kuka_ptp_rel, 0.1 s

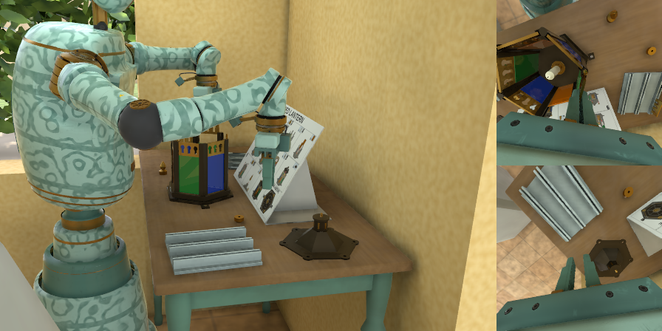R joints 80 56 -62 93 125 -127 -88, 519 -357 963, 0 0 -100, 26 97 0, 17. L joints 95 41 -81 131 130 -119 -70, 368 136 985, 3 -1 -100, 33 94 0, 3. Torso joints 293. Base. Camera 416 -1448 1336, 5 95 -29, 100 -4 2

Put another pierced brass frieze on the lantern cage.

R: PTP_REL {A1 0.01, A2 0.05, A3 -0.01, A4 0.10, A5 0.03, A6 0.00, A7 0.06}
L: PTP_REL {A1 -0.95, A2 -0.12, A3 -0.35, A4 -0.38, A5 -0.78, A6 0.14, A7 -0.38}
L: GRIP(0.0)
